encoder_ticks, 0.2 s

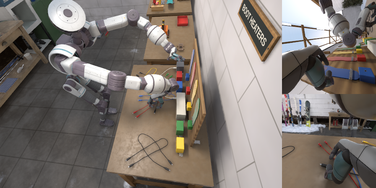R joints 117 23 -124 54 -66 109 46, 759 -333 29, -9 -49 -87, -98 17 1, 10, tips 24 37 133, 26 80 135, 9 54 92. L joints 123 25 -127 66 -109 -56 157, 979 -24 282, 80 -59 -7, 46 68 -57, 11, tips 24 -36 133, 26 -80 135, 9 -54 92. Torso joints 442. Base. Camera 864 -1038 1127, -17 60 -78, 98 13 -11
3375,2309,635,2662,1295,3290,2568,10,24,37,133,26,80,135,9,54,92,3449,2333,601,2803,810,1415,3839,11,24,-36,133,26,-80,135,9,-54,92,442,0,0,2048

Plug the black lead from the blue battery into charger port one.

3358,2306,634,2635,1290,3281,2562,10,24,37,133,26,80,135,9,54,92,3449,2333,601,2803,809,1415,3839,11,24,-35,134,26,-80,135,9,-54,92,442,0,0,2048
